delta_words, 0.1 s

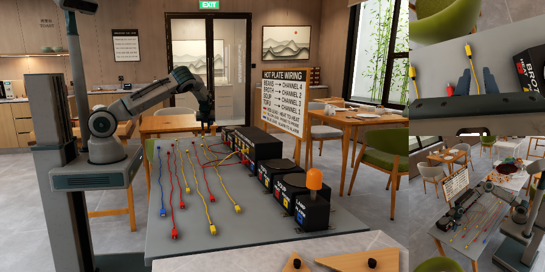R -2 352 1615, 0 87 49, 100 0 -2, 24. Base. Camera 441, -1 24 97, 100 3 0

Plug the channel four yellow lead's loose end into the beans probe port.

R left 15 down 10 away 50 ccw 8 B500500500
